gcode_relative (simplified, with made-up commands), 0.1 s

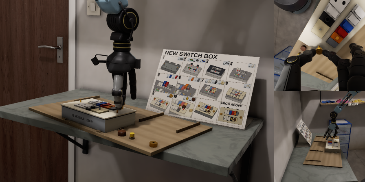R 594 -398 107, 3 1 -100, 94 35 3, 19, tips 0 -23 176, 30 103 173, 0 20 178, -30 102 173. Camera -355 -970 374, 86 46 -20, 48 -88 4

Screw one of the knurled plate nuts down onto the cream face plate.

G91 G1 X-0.6 Y1.9 Z-1.2 A0.0 B0.0 C0.0 S4.3
